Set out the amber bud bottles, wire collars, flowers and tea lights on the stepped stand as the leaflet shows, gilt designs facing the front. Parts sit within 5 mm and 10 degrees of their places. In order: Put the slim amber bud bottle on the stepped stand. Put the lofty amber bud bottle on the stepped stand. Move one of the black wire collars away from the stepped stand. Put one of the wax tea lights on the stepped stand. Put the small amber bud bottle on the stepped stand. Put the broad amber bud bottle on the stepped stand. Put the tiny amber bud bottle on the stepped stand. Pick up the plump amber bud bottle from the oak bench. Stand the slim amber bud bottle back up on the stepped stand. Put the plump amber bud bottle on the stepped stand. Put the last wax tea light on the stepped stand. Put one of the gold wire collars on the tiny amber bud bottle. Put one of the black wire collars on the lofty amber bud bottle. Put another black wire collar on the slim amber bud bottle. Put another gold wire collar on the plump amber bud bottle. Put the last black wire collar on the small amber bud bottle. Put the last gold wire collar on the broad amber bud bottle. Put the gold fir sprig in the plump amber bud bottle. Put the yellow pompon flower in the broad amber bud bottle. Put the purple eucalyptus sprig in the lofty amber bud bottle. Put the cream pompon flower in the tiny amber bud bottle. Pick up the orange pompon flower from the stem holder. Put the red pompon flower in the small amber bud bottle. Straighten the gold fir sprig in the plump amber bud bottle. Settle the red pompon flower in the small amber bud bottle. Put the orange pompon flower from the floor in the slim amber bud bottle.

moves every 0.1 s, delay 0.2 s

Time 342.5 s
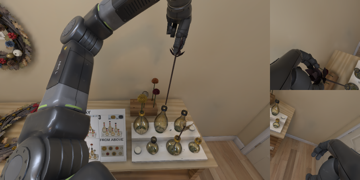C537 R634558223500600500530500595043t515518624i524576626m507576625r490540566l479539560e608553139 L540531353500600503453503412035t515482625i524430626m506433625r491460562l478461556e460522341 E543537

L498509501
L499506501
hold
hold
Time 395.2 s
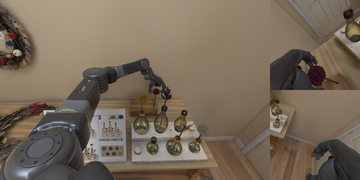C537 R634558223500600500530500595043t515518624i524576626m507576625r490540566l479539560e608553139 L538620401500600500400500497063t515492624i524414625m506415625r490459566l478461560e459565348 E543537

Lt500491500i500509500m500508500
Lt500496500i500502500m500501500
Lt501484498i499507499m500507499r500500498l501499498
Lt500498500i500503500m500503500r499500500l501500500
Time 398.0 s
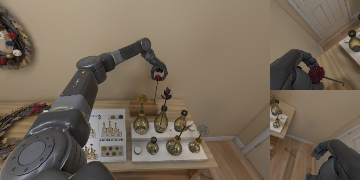C537 R634558223500600500530500595043t515518624i524576626m507576625r490540566l479539560e608553138 L536590398500600500400500497039t515479624i523425626m506426626r490459563l479460558e456552348 E543537

L476484450500500499500l500500501e454495487
L478486449
L481487449500500500500r500500501
L487486448500500500500
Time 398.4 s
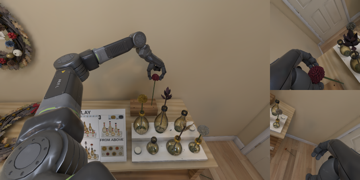C537 R634558223500600500530500595043t515518624i524576626m507576625r490540566l479539560e608553139 L528581381501600502400501497039t515479624i524425626m506426626r490459564l479460558e438549345 E543537

L492486447501500499500
L497486446t500499500
L501486447
L504487446500501500500
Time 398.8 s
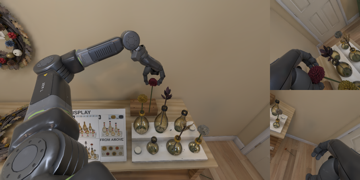C537 R634558223500600500530500595043t515518624i524576626m507576625r490540566l479539560e608553139 L522575360502600504400502496039t515479624i524425626m506426626r490459565l478460559e426549340 E543537

L507487446t500499500
L508496450e506490502
L508510456500500499500
L505521468
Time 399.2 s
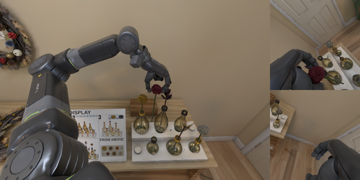C537 R634558223500600500530500595043t515518624i524576626m507576625r490540566l479539560e608553139 L524570338503600505400503497039t515480625i524425626m506426626r490459565l478460559e425548339 E543537

L502525483
L500519496
L499510500
hold
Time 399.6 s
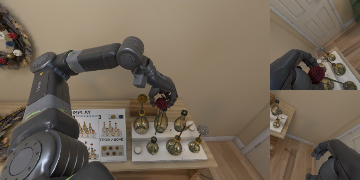C537 R634558223500600500530500595043t515518624i524576626m507576625r490540566l479539560e608553139 L526576325503600505400503497040t515480625i524425626m506426626r490459565l478460559e426547340 E543537

L500499501
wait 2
L500501501
L500502501501500500500
L500504501502500500500
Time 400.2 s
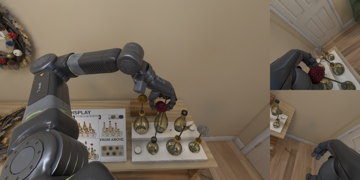C537 R634558223500600500530500595043t515518624i524576626m507576625r490540566l479539560e608553139 L526579324503600505400504497040t515480625i524425626m506426626r490459565l478460559e426548339 E543537

L500505501
L500506501502500501500
L500505501502500501500
L500504500
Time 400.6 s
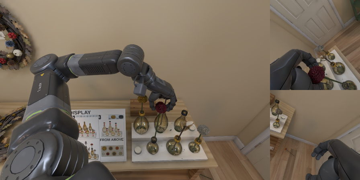C537 R634558223500600500530500595043t515518624i524576626m507576625r490540566l479539560e608553139 L526580325503600507400504497040t515480625i524425626m506426626r490459565l478460559e426548339 E543537

L500504501501500500500
L500506501
L500508501
L500509501
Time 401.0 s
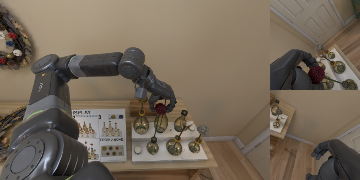C537 R634558223500600500530500595043t515518624i524576626m507576625r490540566l479539560e608553139 L526583325502600509400503497040t515480625i524425626m506426626r490459565l478460559e426549340 E543537

L499509500
L499506500
hold
hold
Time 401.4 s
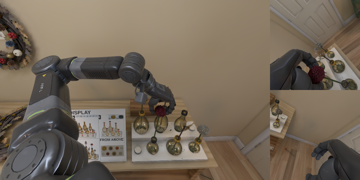C537 R634558223500600500530500595043t515518624i524576626m507576625r490540566l479539560e608553139 L526586325502600509400503497040t515480625i524425626m506426626r490459565l478460559e426550340 E543537

hold
hold
hold
L501500502
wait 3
